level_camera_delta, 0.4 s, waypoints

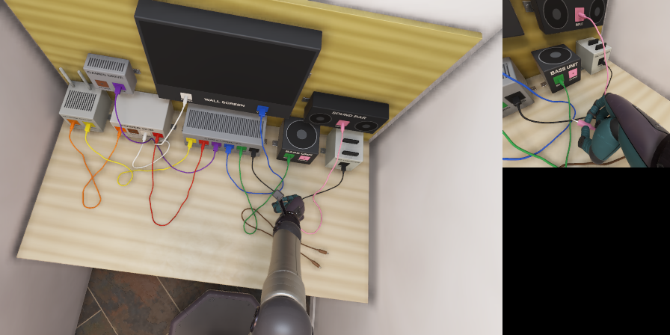R 211 1069 244, -35 87 36, 87 17 46, 0, tips 18 36 106, 19 56 109, 7 45 63, -10 43 56, -22 42 51. Base. Camera 1158, 10 94 32, 99 -11 0

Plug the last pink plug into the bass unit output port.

R554508541495540503500t501516490i503484489m500500500r500499501l501500500 B500500500
